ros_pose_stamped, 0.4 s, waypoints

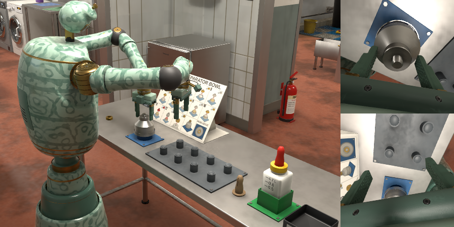R 474 -242 193, 0 1 -100, -81 -58 -1, 97. L 394 -28 112, 0 0 -100, 49 -87 0, 68. Base. Camera -401 -1679 873, 46 80 -38, 87 -49 1
right_pose: {position: {x: 0.4735, y: -0.2423, z: 0.1932}, orientation: {x: -0.889, y: 0.457, z: 0.001, w: 0.004}}
right_gripper: {position: 0.0971}
left_pose: {position: {x: 0.3943, y: -0.0284, z: 0.1119}, orientation: {x: 0.967, y: 0.254, z: -0.002, w: 0.001}}
left_gripper: {position: 0.0683}
base: {forward: 0.0000, left: 0.0000, turn_left: 0.000}

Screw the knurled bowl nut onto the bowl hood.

right_pose: {position: {x: 0.4735, y: -0.2422, z: 0.1935}, orientation: {x: -0.889, y: 0.457, z: 0.001, w: 0.004}}
left_pose: {position: {x: 0.3884, y: 0.0036, z: 0.1648}, orientation: {x: 0.967, y: 0.254, z: -0.001, w: 0.002}}
base: {forward: 0.0002, left: 0.0002, turn_left: -0.001}
